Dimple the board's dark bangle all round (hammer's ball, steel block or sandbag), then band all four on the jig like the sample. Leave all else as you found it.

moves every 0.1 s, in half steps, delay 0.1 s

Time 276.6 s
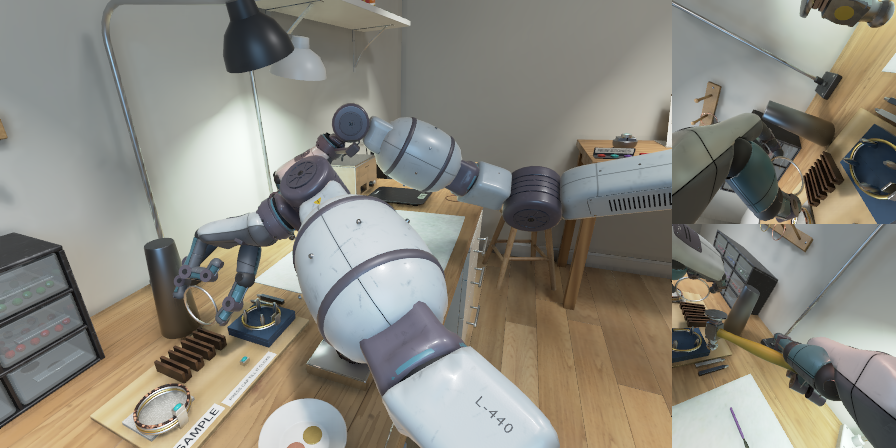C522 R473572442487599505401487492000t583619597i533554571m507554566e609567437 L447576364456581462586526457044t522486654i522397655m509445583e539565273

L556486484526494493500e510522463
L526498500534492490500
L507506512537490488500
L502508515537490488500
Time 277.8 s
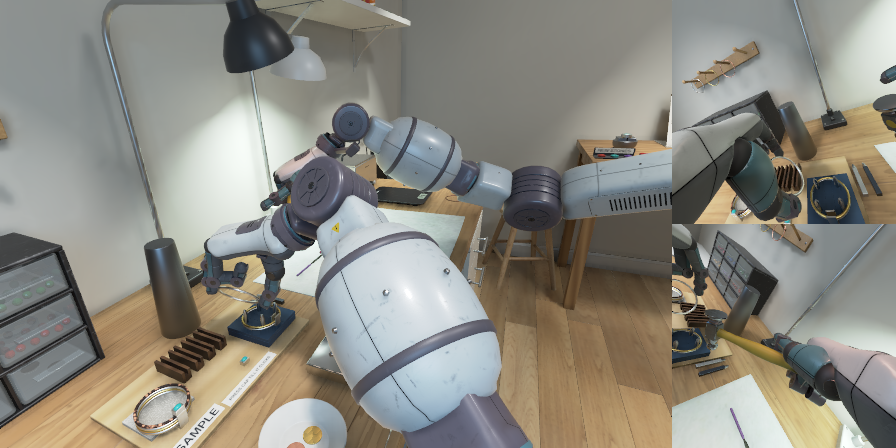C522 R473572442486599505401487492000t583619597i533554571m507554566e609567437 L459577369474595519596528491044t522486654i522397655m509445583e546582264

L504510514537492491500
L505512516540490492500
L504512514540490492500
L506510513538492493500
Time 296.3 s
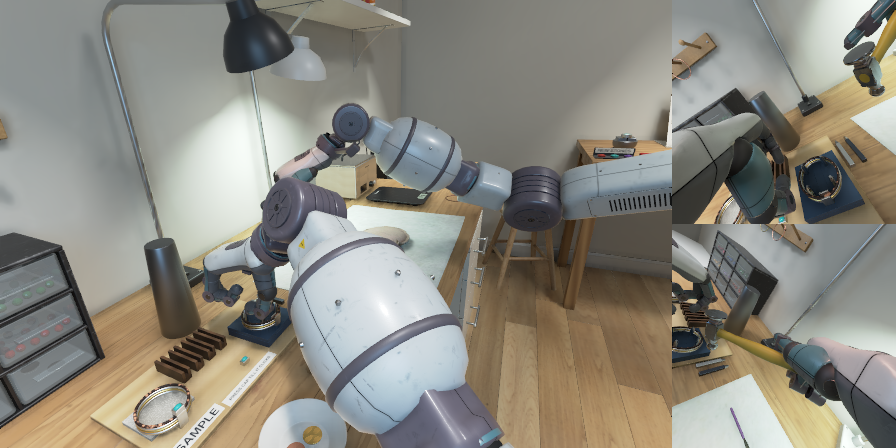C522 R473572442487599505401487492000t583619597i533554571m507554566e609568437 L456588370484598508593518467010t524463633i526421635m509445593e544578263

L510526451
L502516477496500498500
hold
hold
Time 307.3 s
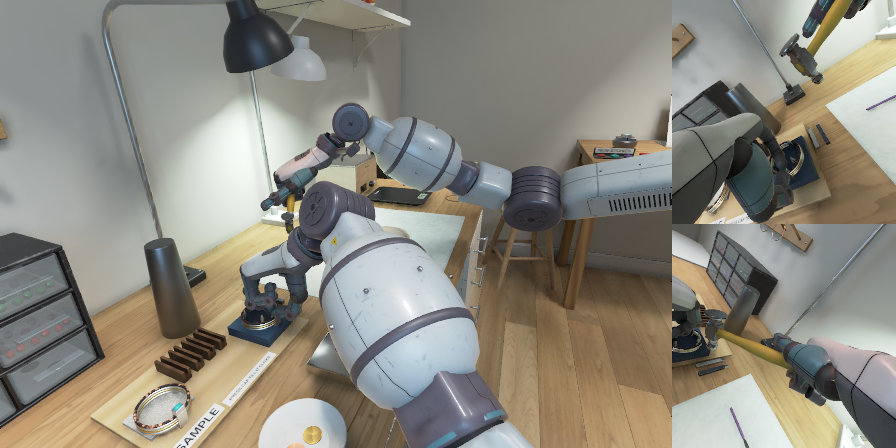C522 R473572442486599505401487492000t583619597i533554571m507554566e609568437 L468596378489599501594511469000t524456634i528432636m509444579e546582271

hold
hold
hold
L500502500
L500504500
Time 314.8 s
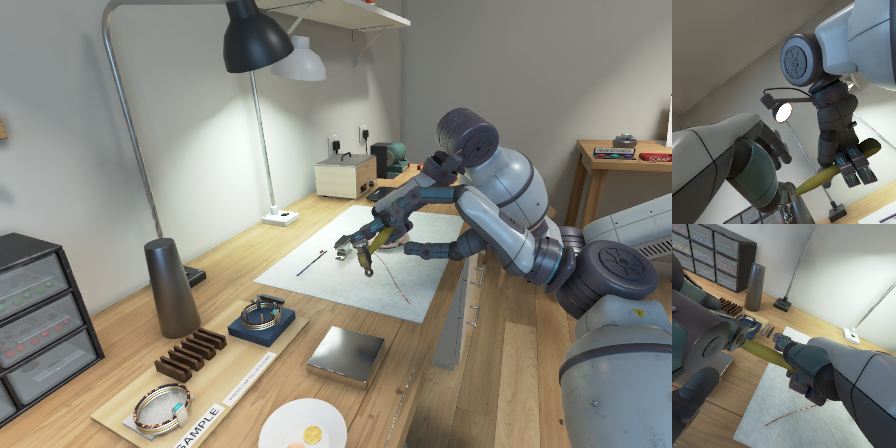C522 R528581400499598481412508547000t583619597i533554571m507554566e629603432 L528557374417537540534593484030t521467653i534417655m509417654e563600240

L501500502 B502490500
B502486500
B502482500
R501500502499500503500 B503478499
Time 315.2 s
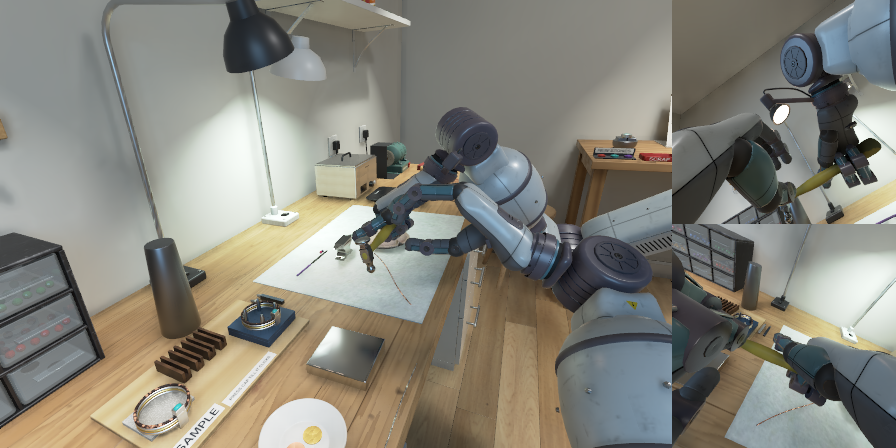C522 R529581404500598482412508546000t583619597i533554571m507554566e631603436 L529557379417537540534593483030t521467653i534417655m509417654e564600244

B503475499
R501500502 B504473499
B504470500
B505467500
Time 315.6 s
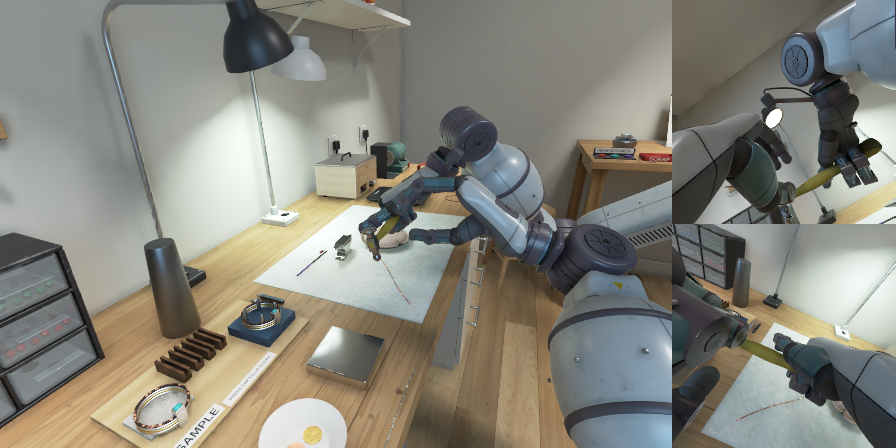C522 R533581414498598482412507547000t583619597i533554571m507554566e634603445 L533557389417537541533593483030t521467653i534417655m509417654e567600253

B505465500
B505463499
B505461499
B505460499
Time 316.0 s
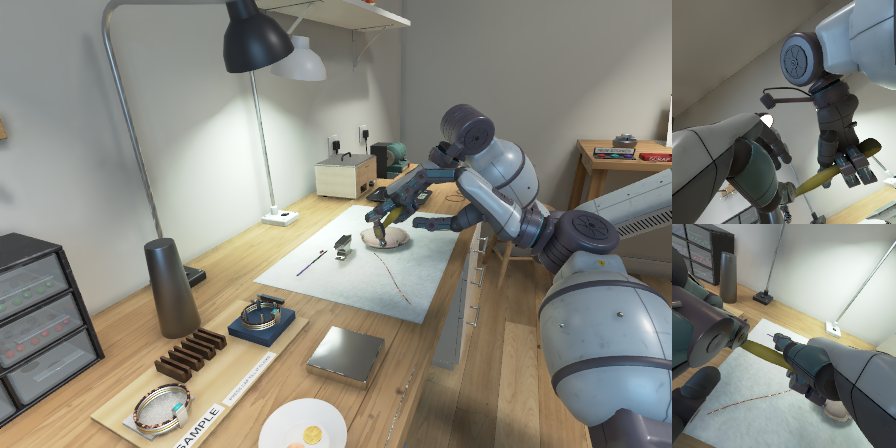C522 R537581426498598482412507547000t583619597i533554571m507554566e639603458 L536557401417537541534593483030t521467653i534417655m509417654e571600267

B505459500
B506458499
B506457499
B506458499
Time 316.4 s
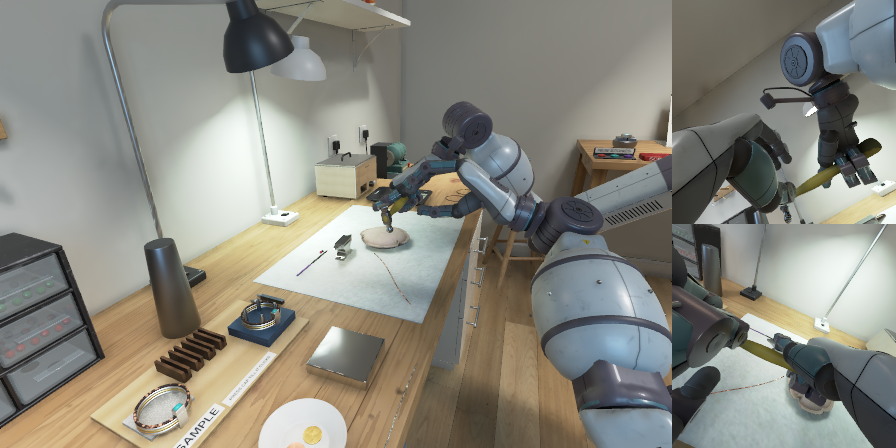C522 R542581442498598482412507547000t583619597i533554571m507554566e644603474 L542557417417537541533593483030t521467653i534417655m509417654e576600283

B505458500
R500498500500500500500 B506459500
B505459499
B505461499
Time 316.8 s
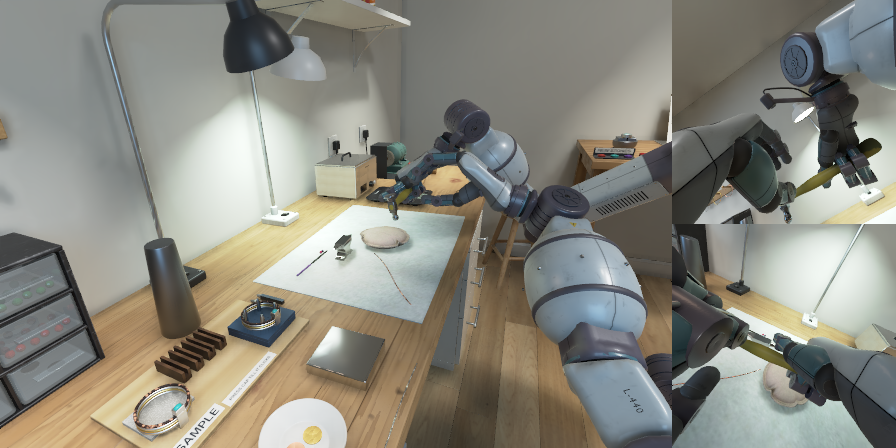C522 R548581461499598482412507547000t583619597i533554571m507554566e650603490 L548557435417537541533593483030t521467653i534417655m509417654e581600299

R500500500 B505462499
B505464500
B505466500
B504469500
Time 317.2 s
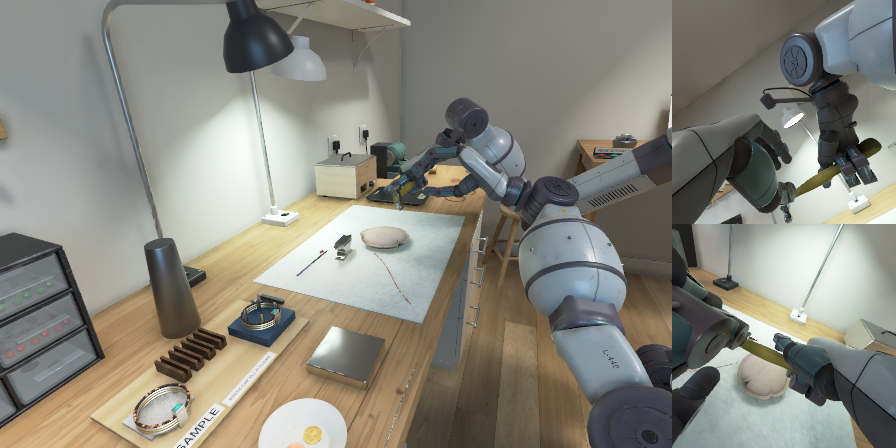C522 R553581476499598482412507547000t583619597i533554571m507554566e655603505 L553557450417537541533593483030t521467653i534417655m509417654e586600314

B504472499
B503474499
B503477499
B503481500
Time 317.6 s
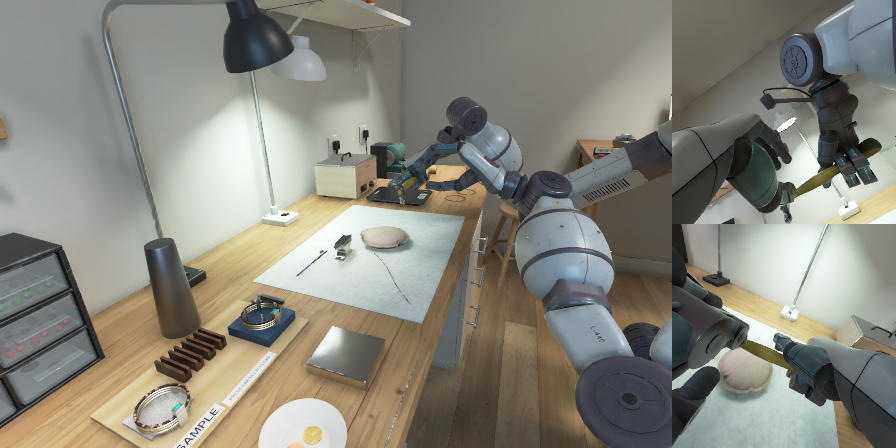C522 R557581486499598482412507547000t583619597i533554571m507554566e659603517 L556557460417537541533593483030t521467653i534417655m509417654e590600326

B502485500
B502488500
B501492500
B501495500
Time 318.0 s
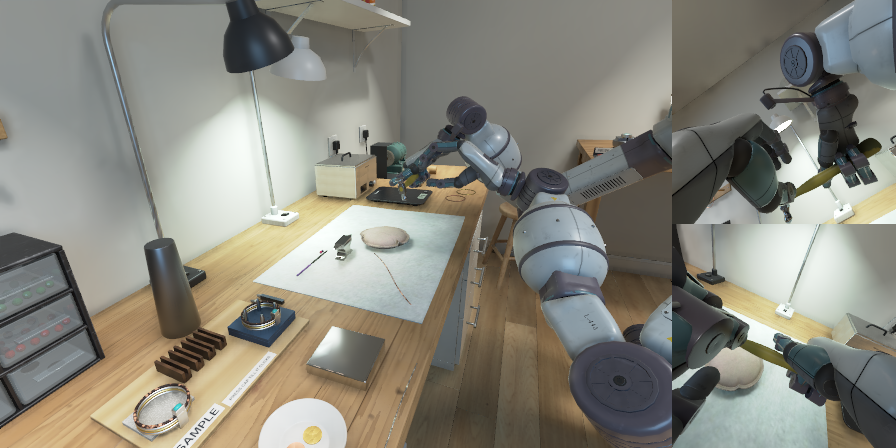C522 R559581492499598482412508547000t583619597i533554571m507554566e661603523 L558557467417537541533593483030t521467653i534417655m509417654e592600332

hold
hold
hold
L490506504
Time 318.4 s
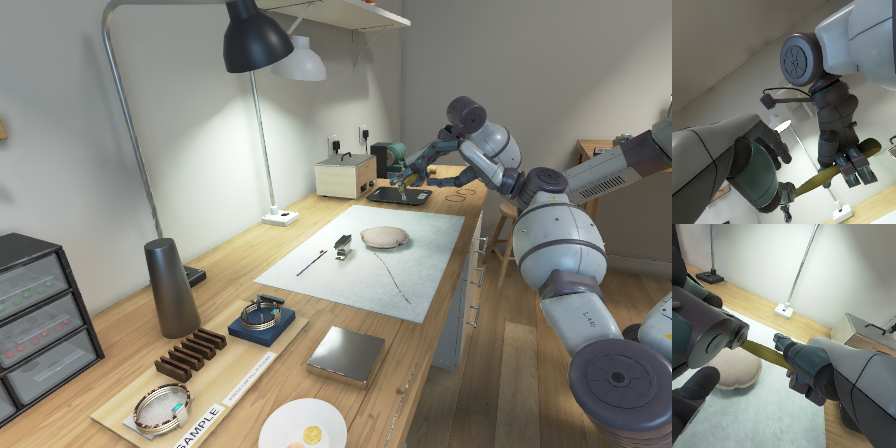C522 R559581493499598482412507547000t583619597i533554571m507554566e661603524 L559557468417537541533593483030t521467653i534417655m509417654e592600333

L479512511
L467520519
L461524520e497500507
L459524521e495498508
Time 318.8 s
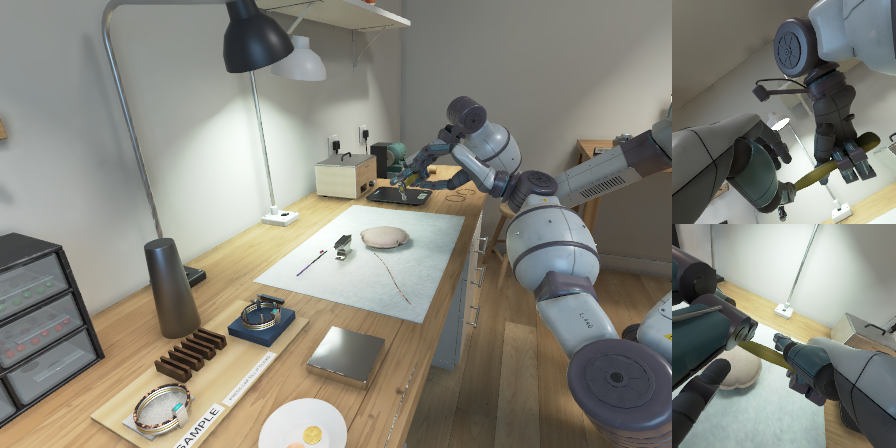C522 R559581493499598482412507547000t583619597i533554571m507554566e661603524 L555559470417537541533593483030t521467653i534417655m509417654e592601334

L462522519e495498508
L468518517
L474514512
L483506506
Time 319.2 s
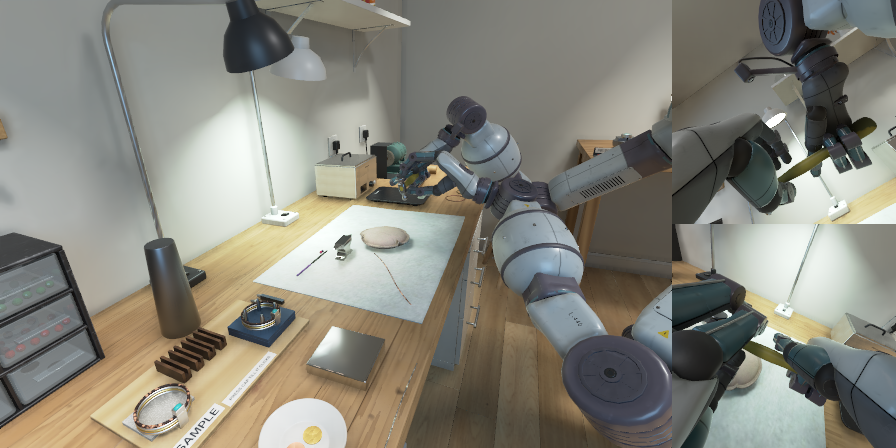C522 R559581493499598482412507547000t583619597i533554571m507554566e661603524 L547564474417537541533593483030t521467653i534417655m509417654e591601336

hold
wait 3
Lt500499500i500501500m500501500
Lt500496500i500505500m500504500
hold
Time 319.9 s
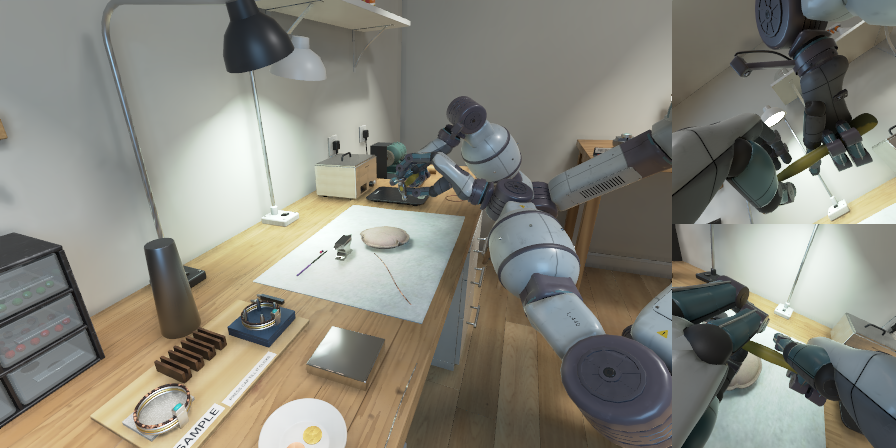C522 R559581493499598482412507547000t583619597i533554571m507554566e661603524 L545564475417537541533593483030t521467653i534417655m509417654e591601336

Li500505500m500505500
Lt500497500i500505500m500505500
Li500505500
Lt500497500i500505500m500505500
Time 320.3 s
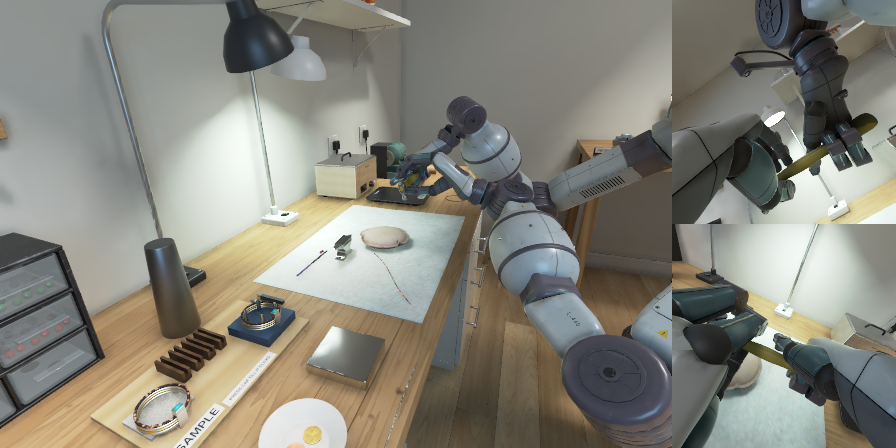C522 R559581493499598482412507547000t583619597i533554571m507554566e661603524 L545564475417537541533593483020t522463653i534423655m509423654e591601336

Lt500497500i500505500m500505500
Lt500501500i500505500m500505500
Li500505500m500505500
Li500506500m500505500
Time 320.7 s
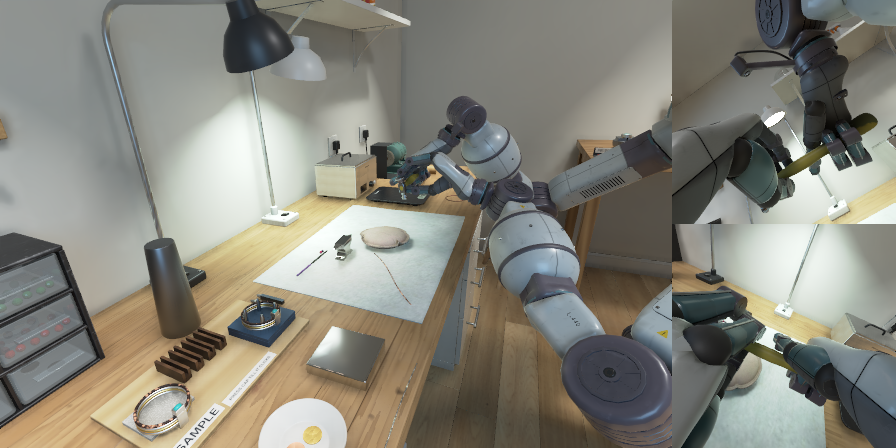C522 R559581493499598482412507547000t583619597i533554571m507554566e661603524 L545564475417537541533593483012t522461653i534429655m509428654e591601336

Lm500505500
Lt500499500i500501499m500501500
Lt500495499i499502498m500500499
Lt500493499m500500499
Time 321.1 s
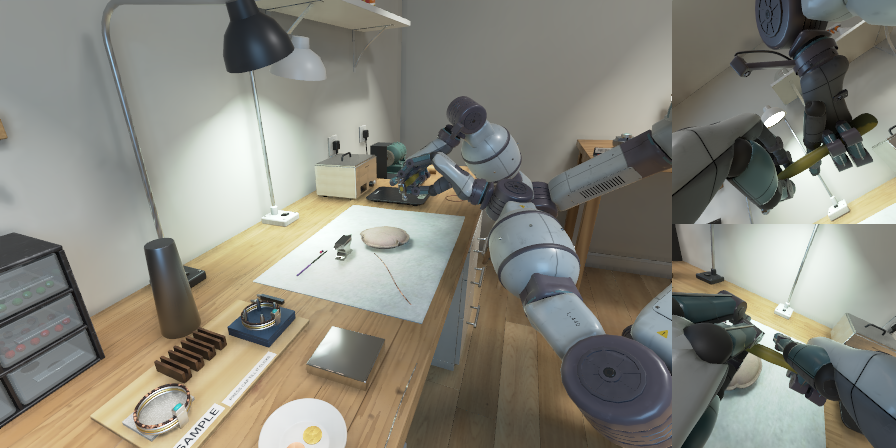C522 R559581493499598482412507547000t583619597i533554571m507554566e661603524 L545564475417537541533593483009t522463653i534434655m509434654e591601336

Li499503499m500501499
hold
Li499504499
Lm500501500
hold
Lt500498500i500502500
Lt500499500i500499500m500499500
Lt500501500
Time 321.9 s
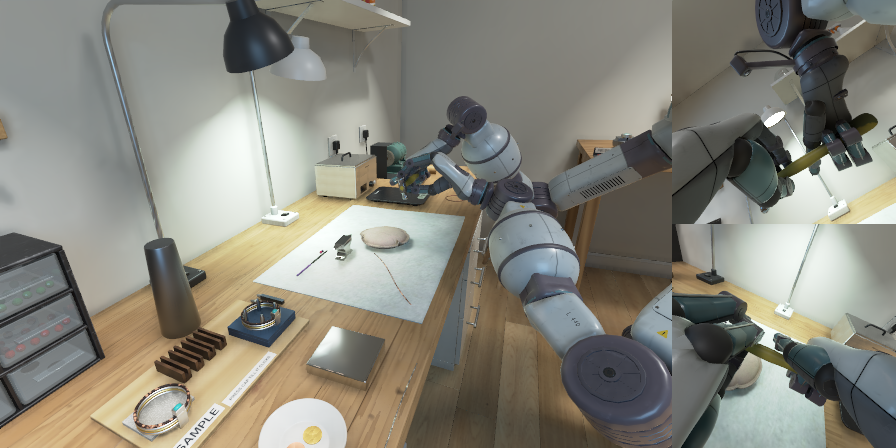C522 R559581493498598482412507547000t583619597i533554571m507554566e661603524 L545564475417537541533593483007t521461653i534433655m509434654e591601336

Lm500498500
Lt500501500i500499500m500498500
Lt500501500i500498500m500498500
Lt500505500i500494500m500495500
Lt500506500i500491500m500491501
Lt500504500i500492500
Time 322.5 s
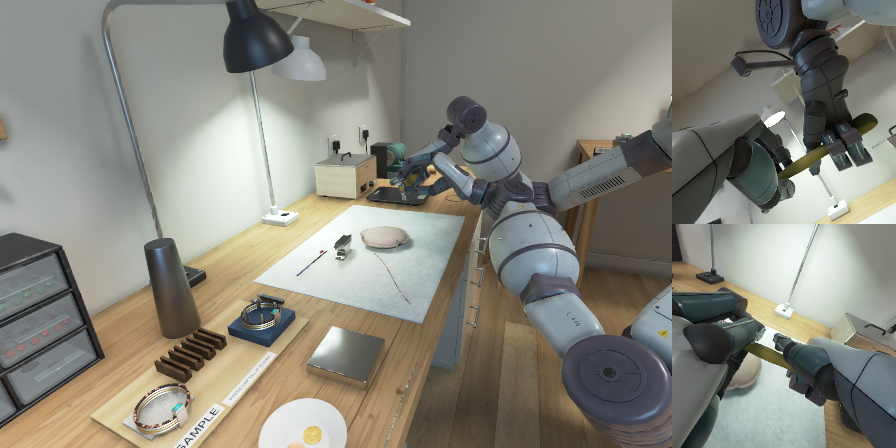C522 R559581493499598482412507547000t583619597i533554571m507554566e661603524 L545564475417537541533593483015t521464653i533429654m509429654e591601336

Lt501500500m500494501
L502500499t500498500
L506498498t500497500i500499500
L510496496t500497500
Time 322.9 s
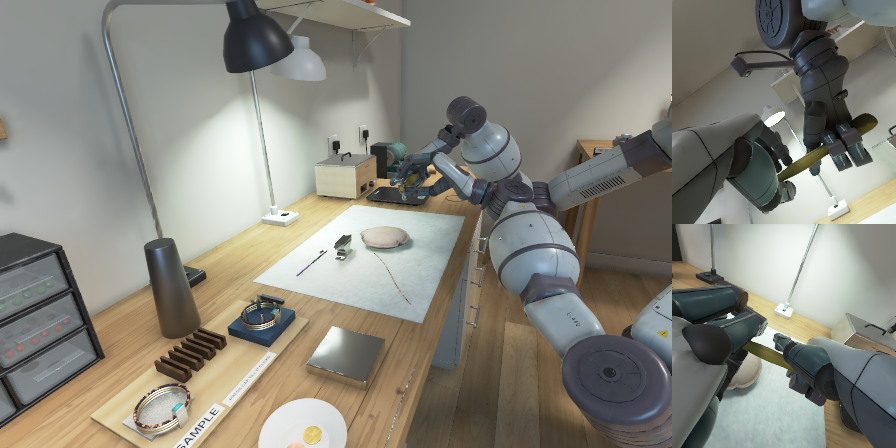C522 R559581493499598482412507547000t583619597i533554571m507554566e661603524 L545564474417537541533593483023t521466653i534423654m509422655e591601336

L510496496t500497500
L507496496
hold
hold
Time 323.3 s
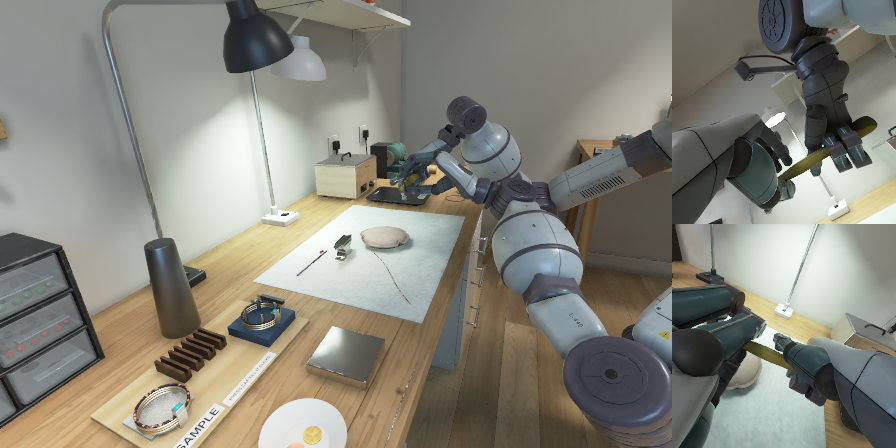C522 R559581493499598482412507547000t583619597i533554571m507554566e661603524 L547564474417537541533593483021t521463653i534422654m509422655e592601336

hold
Li500503500m500504500
Li500504500m500506500
Li500504500
Li500505500m500506500
Li500505500m500506500
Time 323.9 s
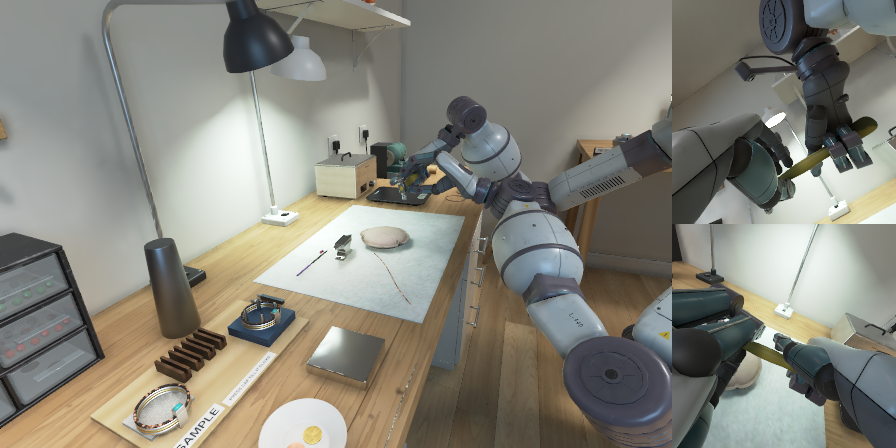C522 R559581493499598482412507547000t583619597i533554571m507554566e661603524 L547564474417537541533593483017t521463653i534426654m509427655e592601336

Li500505500m500506500
Li500505500m500506500
Lt500497500i500501500m500501499
Lt500493498i500501499m500502498
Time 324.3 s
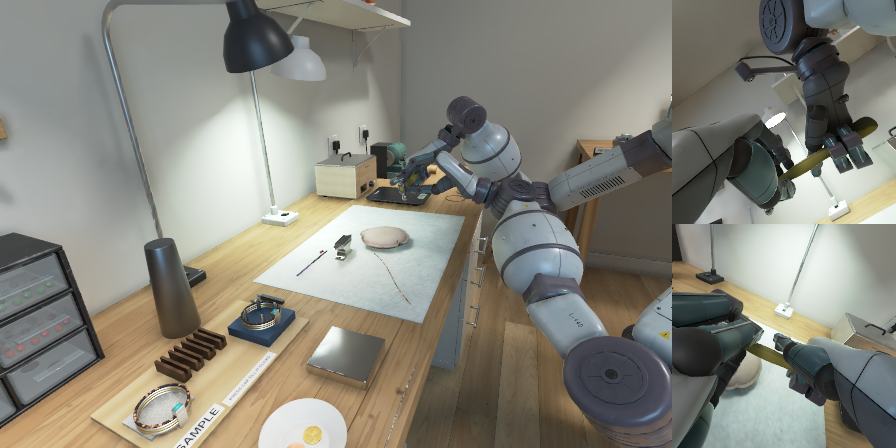C522 R559581493499598482412507547000t583619597i533554571m507554566e661603524 L547564474417537541533593483012t521464653i534430655m509432655e592601336

Lt501491498i499501499
Lt501491498i499503499m499504498
Li499504499
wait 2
Lt501486496i499507498m500507497
Lt502476493i498511496m499512495
Lt503469489i497514494m499514493
hold
Li497514494m498515492
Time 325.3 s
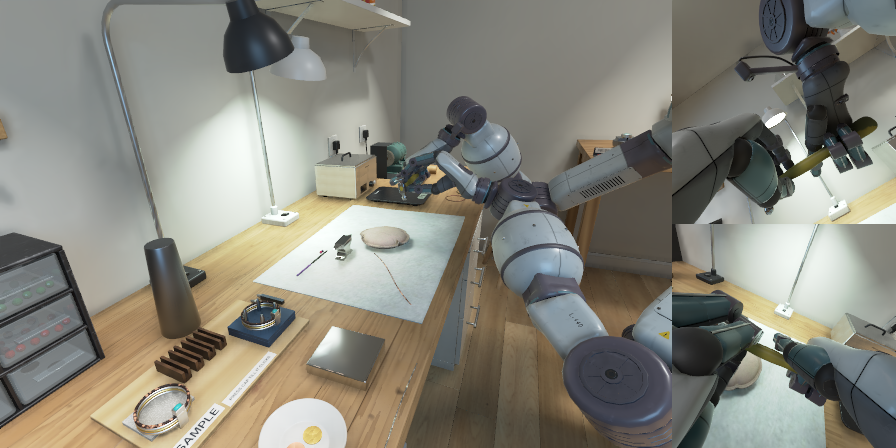C522 R559581493498598482412507547000t583619597i533554571m507554566e661603524 L547564474417538541533593483008t521461653i533431654m509433655e592601336

hold
hold
R500500500i500500501m500500502
Ri499503525m500500529
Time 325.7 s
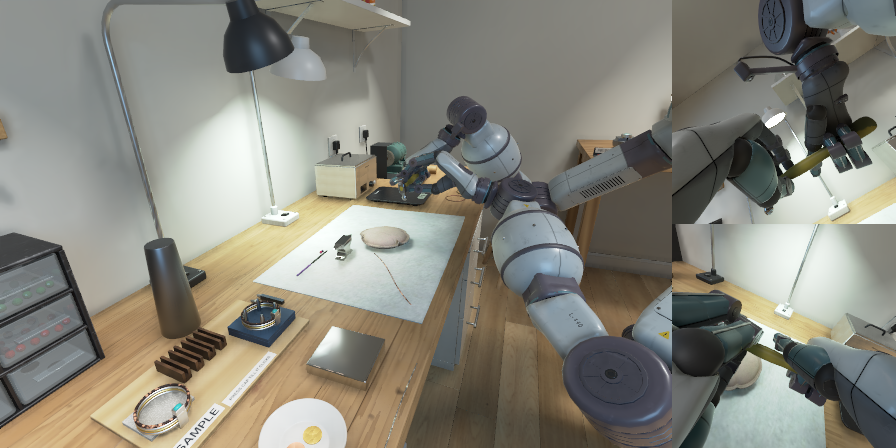C522 R559581493498598482412507547000t583619597i533554571m507554566e661603524 L547564474417538541533593483008t521461653i533431654m508434655e592601336

Ri500527551m500522559
Ri501546553m499548564
Ri502547534
Rt501499501i501525510m500532513
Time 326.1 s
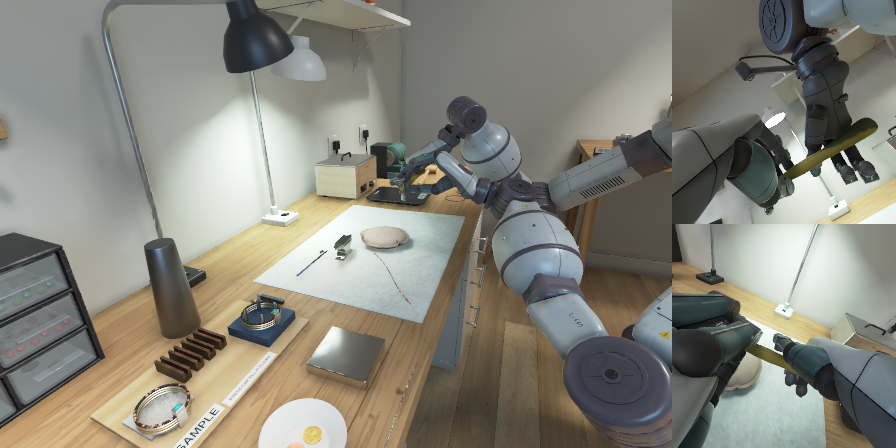C522 R559581493498598482412507547000t583618598i532583625m507581630e661603524 L547564474417538541533593483008t520461653i533432654m507434654e592601336

Ri500509502m500515504
Rm500507502
hold
Lt504469489m500513494
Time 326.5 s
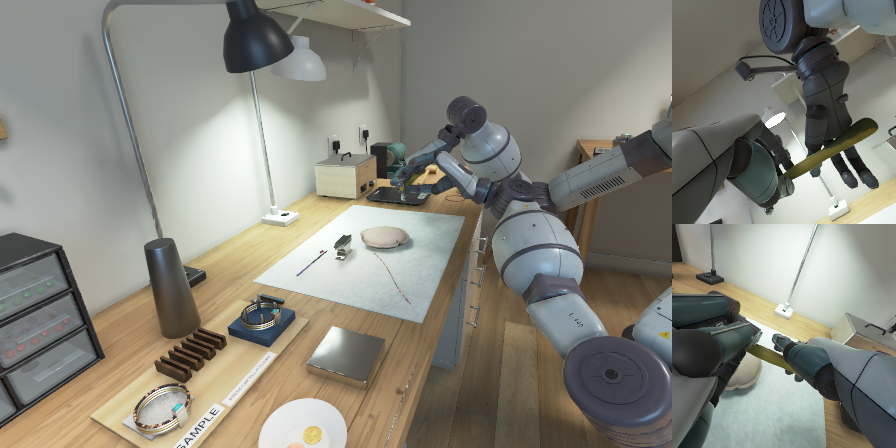C522 R559581493498598482412507547000t584618599i533600630m507605637e661603524 L547564474417537541533593483008t520461653i533432654m507434654e592601336

Rt499500500
hold
hold
hold
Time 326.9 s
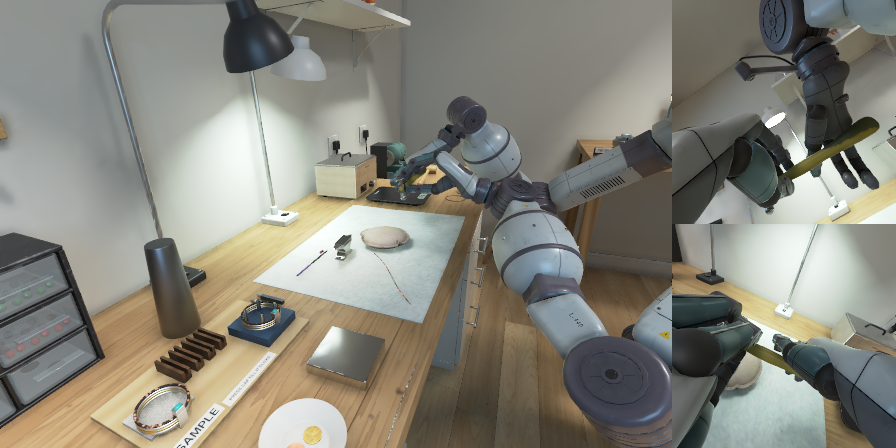C522 R559581493498598482412507547000t583618599i533600630m507605637e661603524 L547564474417537541533593483008t520461653i533432654m509434655e592601336

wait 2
R501488502
R502466506e488474515
R501446509e484452534
R500438512e485438547
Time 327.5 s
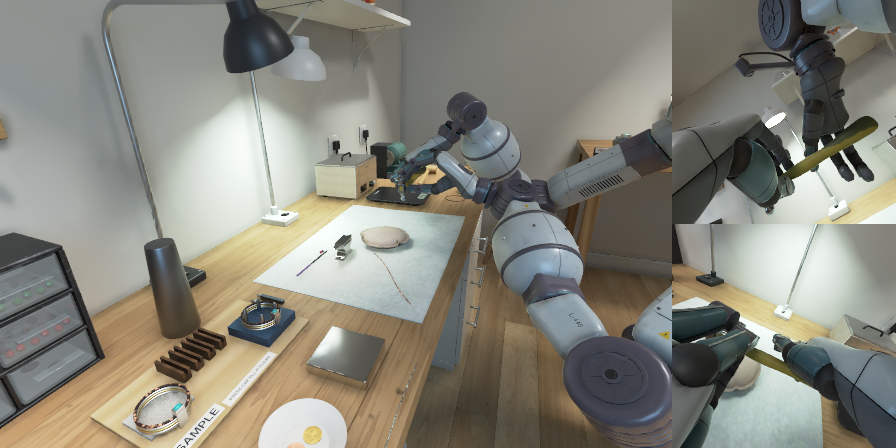C522 R559577494498598482412507547000t583618599i533600630m507605637e660601525 L547564474417537541533593483008t521461653i533432654m509434655e592601336

R505438516e493432556
R511436521502500503500e506424570
R531444535505498508500e539424591
R558458551511494514500e577446600
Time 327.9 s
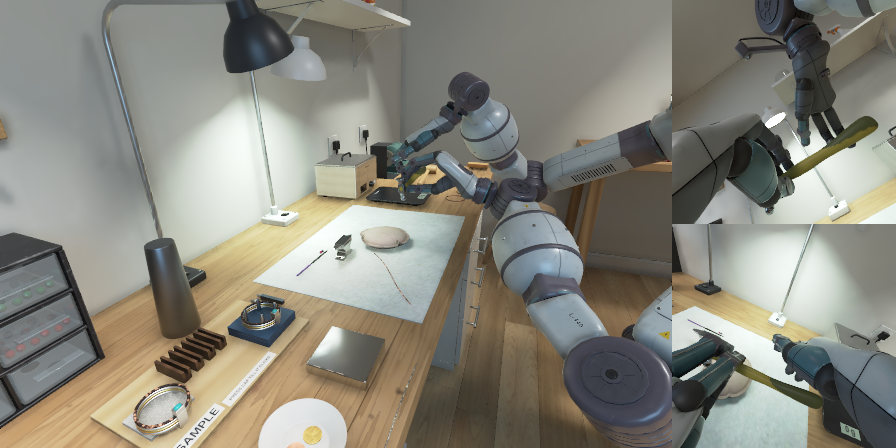C522 R560566497498598483412506547000t583618599i533600630m507605637e659588536 L547564474417537541533593483008t521461653i533432654m509434655e592601336

R581476565516492521500e609482590
R591488570518490524500e627508574
R592494572518490524500 L499500503496502500500
R592494572518490524500 L494500506489510497500
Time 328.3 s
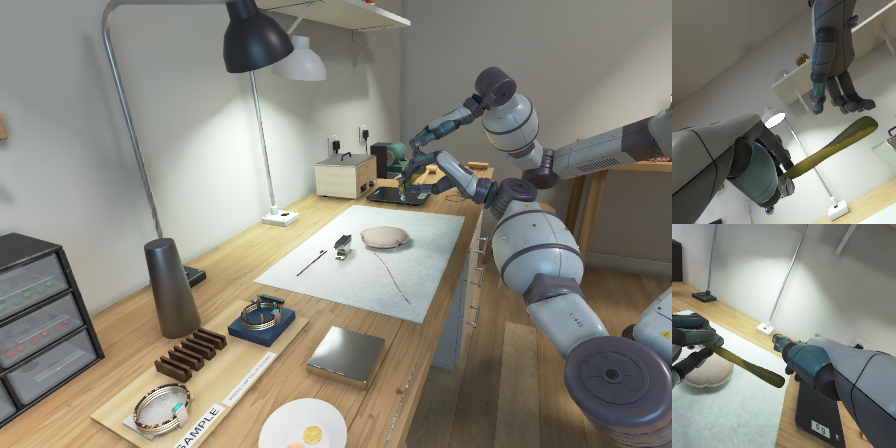C522 R573560509485599493410490543000t583618599i533600630m507605637e678582554 L547564474417537541533593483008t521461653i533432654m509434655e592601336

R591496570518490524500e649526538 L488502510482518495500e475454471
R592496572518490524500e661520531 L484502512479524492500e467436462
R586498569517492523500 L481504512477526491500
R578496564516492521500 L482502513477526491500
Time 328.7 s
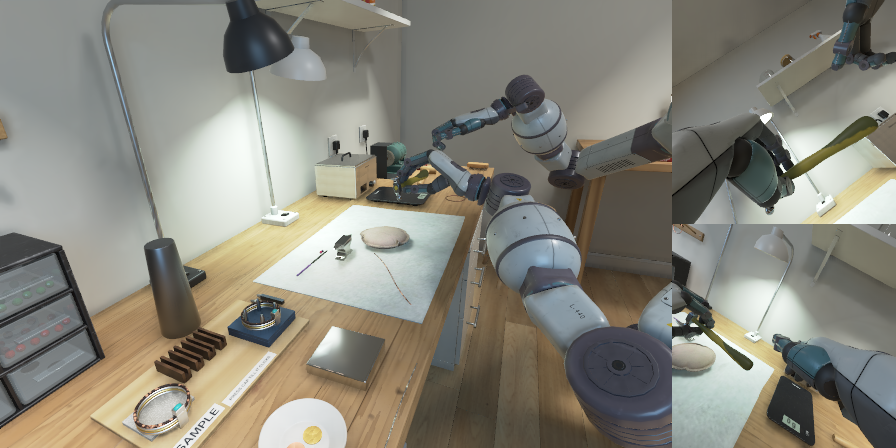C522 R593558525466594505412466533000t583618599i533600630m507605637e708586563 L545565476424546546533588467008t521461653i533432654m509434655e588593331

R571498557514492519500 L484502512477524491500
R561498549512494516500 L484504515475526490500
R551498539510496512500 L481504514475528490500
R529498524507498507500 L480502517474530488500
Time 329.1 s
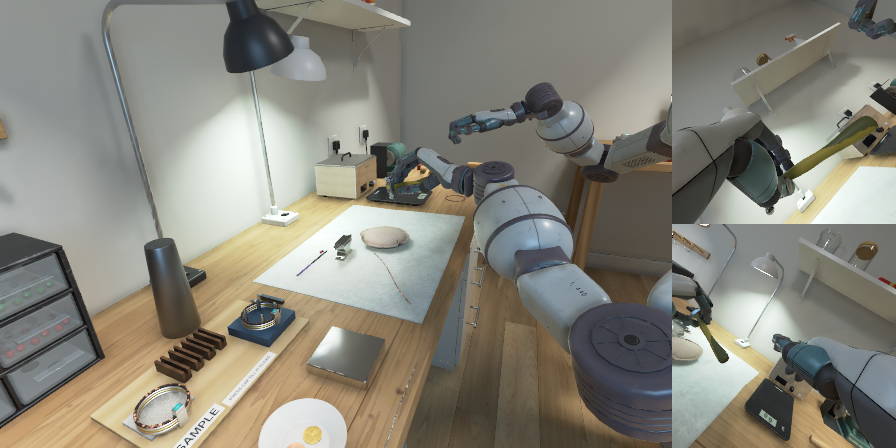C522 R606558536454588512416452525000t583618599i533600630m507605637e740583566 L542566480436558550531579448008t521461653i533432654m509434655e582580325

L477504517472530489500e465398486
L478504518472530489500e465392494
L477504517472530489500e467388500
L479504520474530488500e468384509
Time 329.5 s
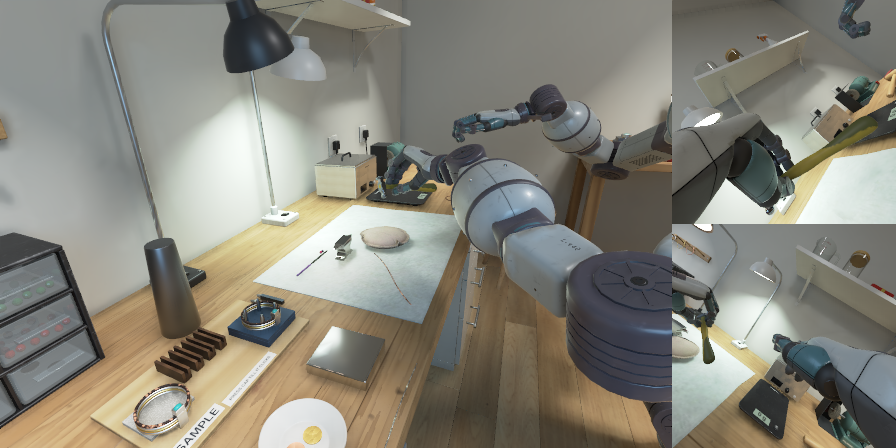C522 R609557538452587514417450523000t583618599i533600630m507605637e749581566 L539568483450571549523566428008t521461653i533432654m509434655e575562323

L478502518474530488500e471388518
L480502517474528488500e475398525
L481502519474528488500e478400533
L481502519475526490500e480402543
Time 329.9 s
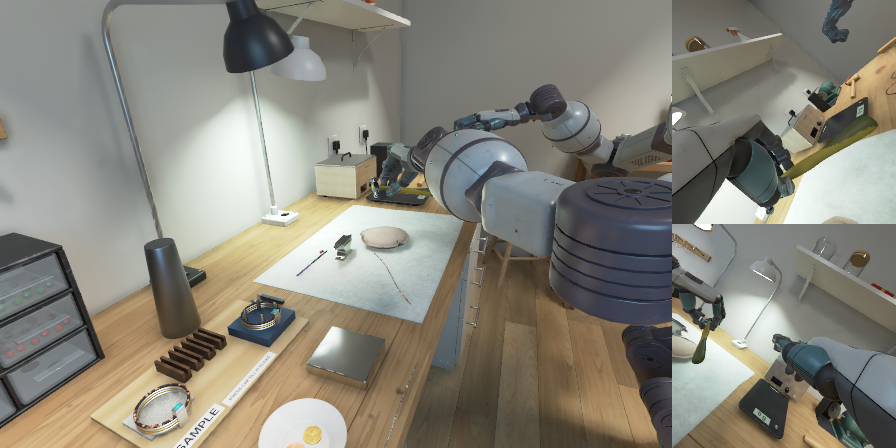C522 R609557538452587514416450523000t583618599i533600630m507605637e749581566 L535570487465583544512550414008t521461653i533432654m509434655e570541326

L481500519475526490500e483430548
L481502519475526490500e485468552
L482504521475528490500
L482506523474528488500
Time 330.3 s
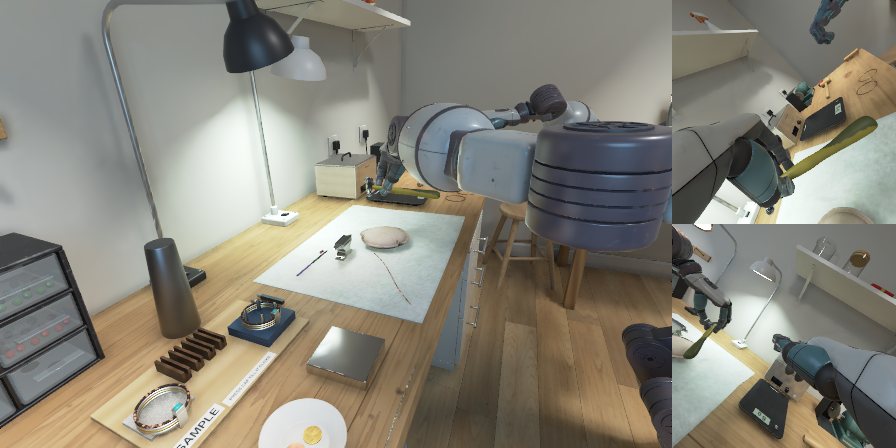C522 R609557538452587514417450523000t583618599i533600630m507605637e749581566 L532571490477591534498534406008t521461653i533432654m509434655e566528335

L483506522472530489500
L484506524472530489500
L483506522473530491500
L482508523473528491500t504469488i498512495
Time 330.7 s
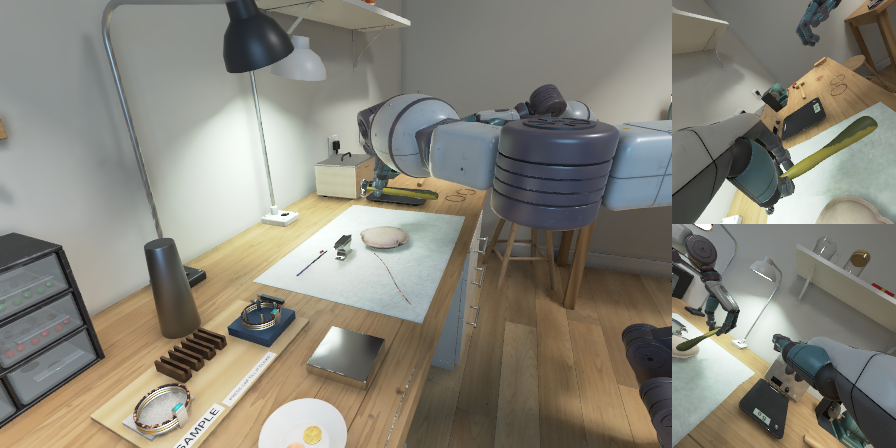C522 R609557538452587514416450523000t583618599i533600630m507605637e749581566 L529573494490598520480517404008t521461653i533432654m509434655e563528351

L482514523473528491500
L483526522476526492500
L487550517480520494500e504508582
L492558510486510497500e504512552
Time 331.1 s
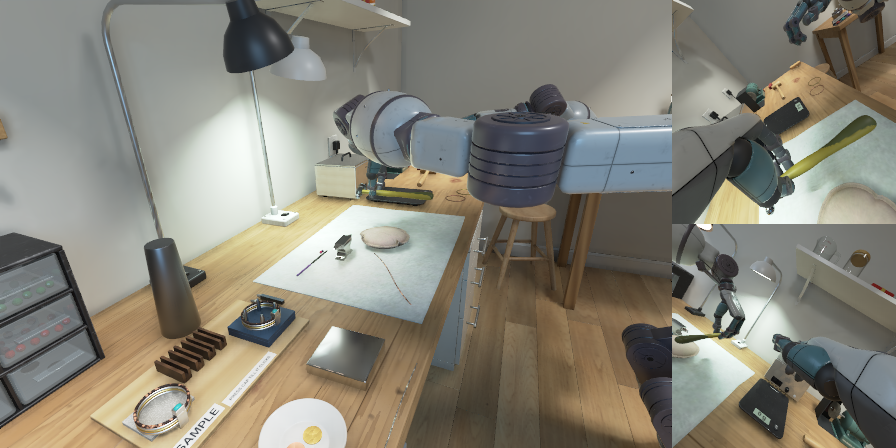C522 R609557539452587514416450523000t583618599i533600630m507605637e749581566 L526577498499600504462504407007t521461653i533432654m509434655e562528371

R502500499 L497538502
L500508500498500501500
hold
hold
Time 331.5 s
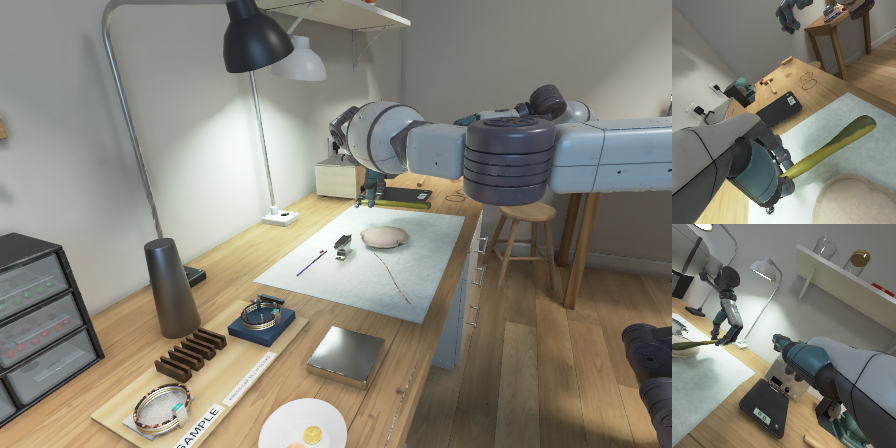C522 R609558538452587514416450523000t583618599i533600630m507605637e749581566 L525584498500600500460500408007t521461653i533432654m509434655e563530378

hold
hold
L499528498
L499554498
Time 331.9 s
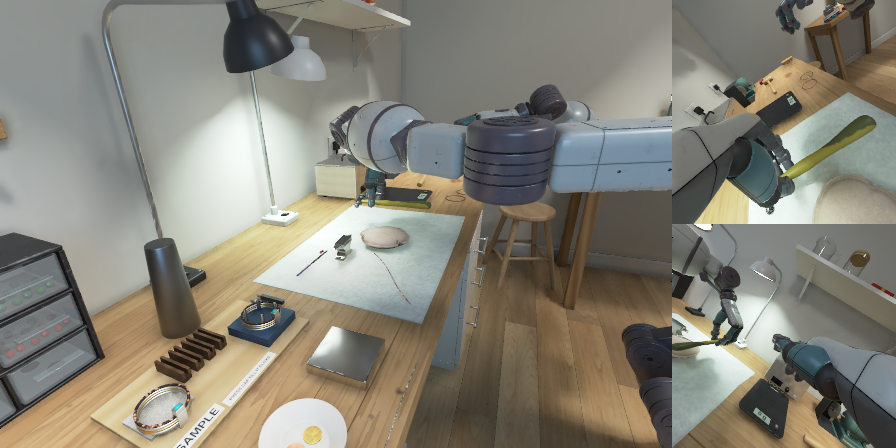C522 R609558538452587514416450523000t583618599i533600630m507605637e749581566 L525584499499600500460500408007t521461653i533432654m509434655e563530378

L500564500
L498542501e499516503
L500520500
hold
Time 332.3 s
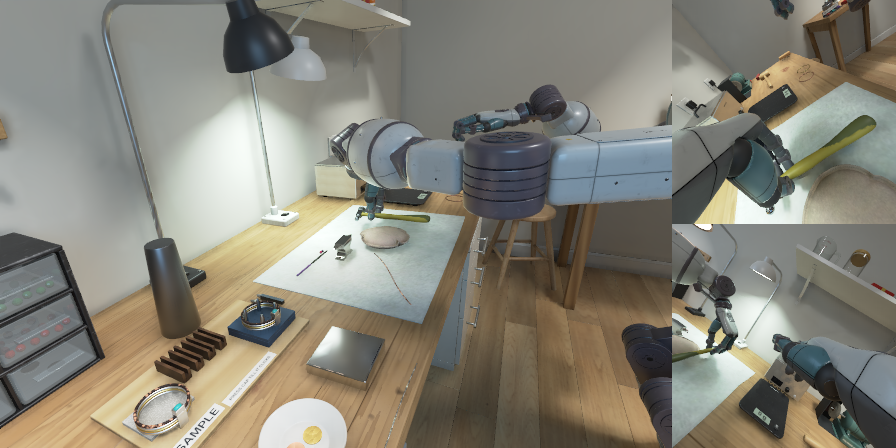C522 R609558538452587513416450523000t583618599i533600630m507605637e749581566 L525595498499600500460500408007t521461653i533432654m509434655e563536378

hold
hold
hold
L500502500
L500506500
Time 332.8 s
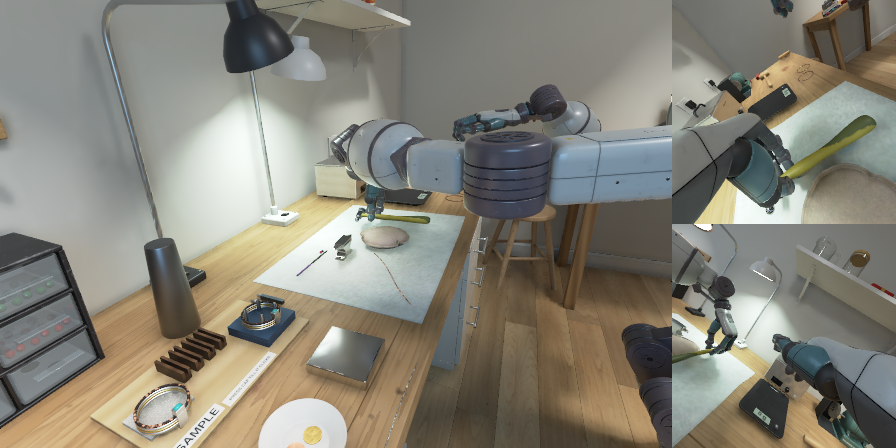C522 R609558538452587514416450523000t583618599i533600630m507605637e749581566 L525595498499600500460500408007t521461653i533432654m509434655e563536378

L500510500
L501510502
L500510500
L500508500
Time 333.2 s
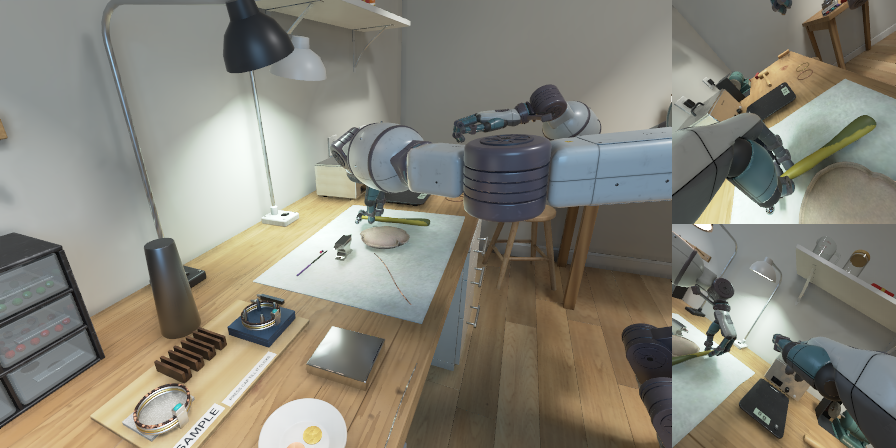C522 R609558538452587514416450523000t583618599i533600630m507605637e749581566 L525597498499600500460500408007t521461653i533432654m509434655e563537378

L500510500
L500510500
L500510500499500498500
L500508500
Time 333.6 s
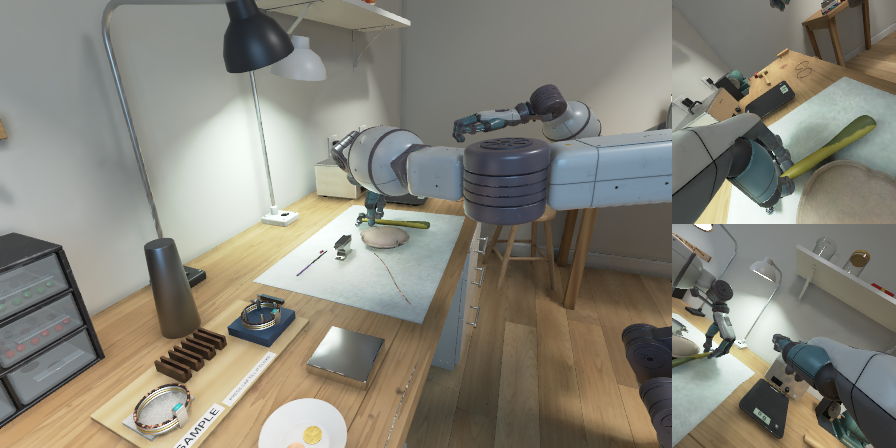C522 R609557538452587514416450523000t583618599i533600630m507605637e749581566 L525599498499600500460500408007t521461653i533432654m509434655e563538378

L500508500
L500510500
L500508500
L500508500
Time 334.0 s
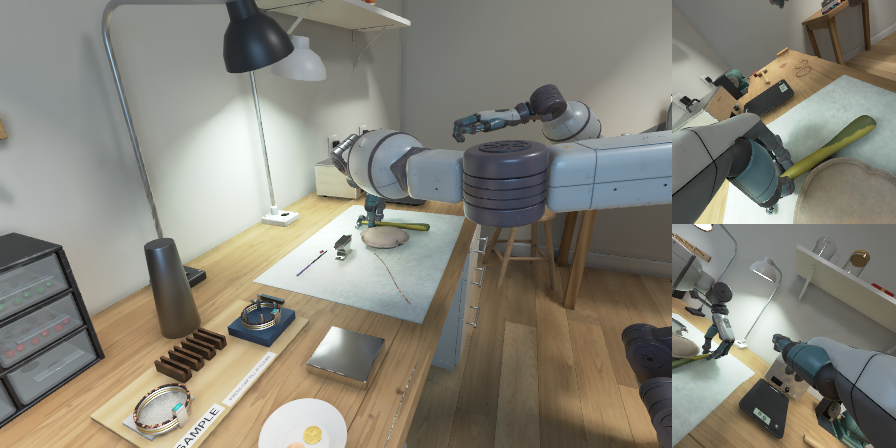C522 R609557538452587514416450523000t583618599i533600630m507605637e749581566 L525601498500600500460500408007t521461653i533432654m509434655e564539379

L500506500i497515495m499515492
L500506500
L500508500
L500510500t503468489i498516494m496516493
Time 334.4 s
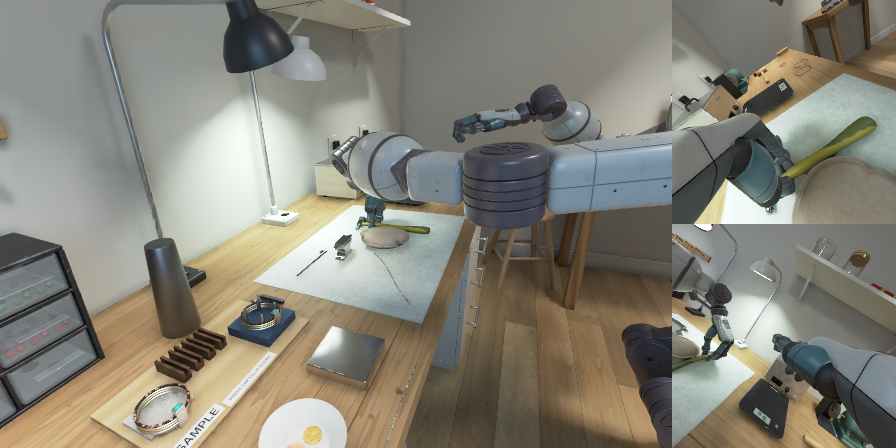C522 R609557538452587514417450523000t583618599i533600630m507605637e749581566 L525602498500600500460500408007t522461653i533432655m511434655e564540379

L500500500
hold
Lt502466488i496516494m495516492
hold
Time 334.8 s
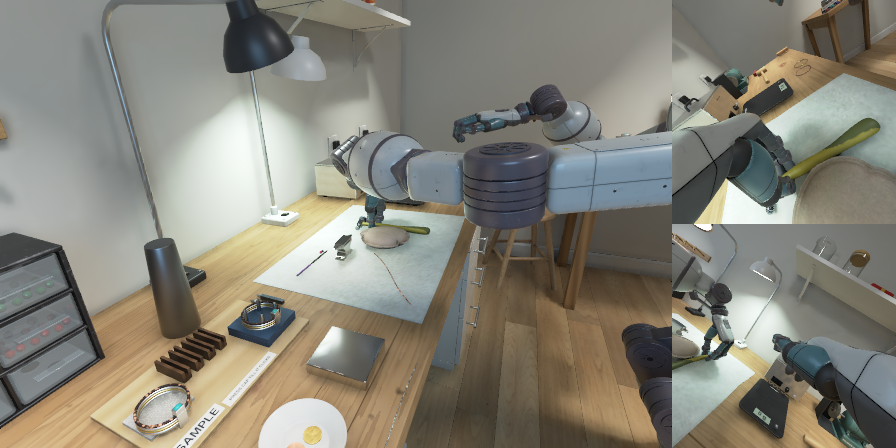C522 R609558538452587514416450523000t583618599i533600630m507605637e749581566 L525602498500600499460499408007t522461654i535433655m511435655e564540379

hold
hold
Li496516493m505516492
Lt503471490i497512495m505513493
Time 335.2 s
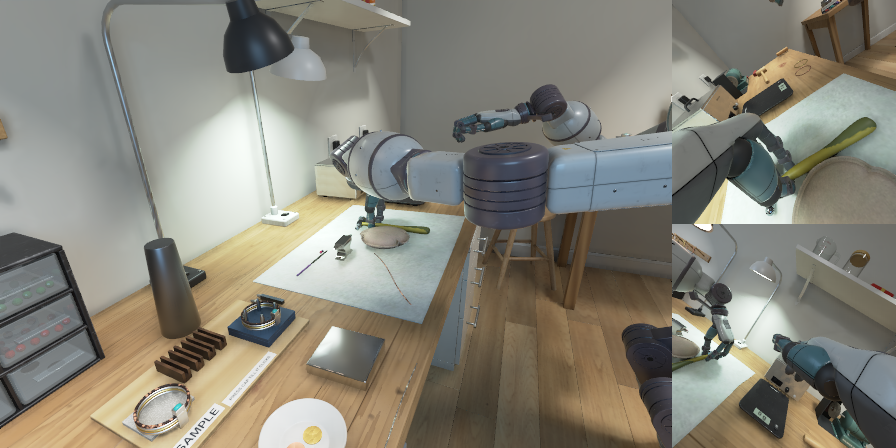C522 R609557538452587514417450523000t583618599i533600630m507605637e749581566 L525602498500600499460499409007t522462654i534433655m502435655e564540379

Lt501487496i500495500m504500497
Lt499505499i500485500m502485500
Lt499511500i502482500m501482500
Lt498515500i500483499m502484499
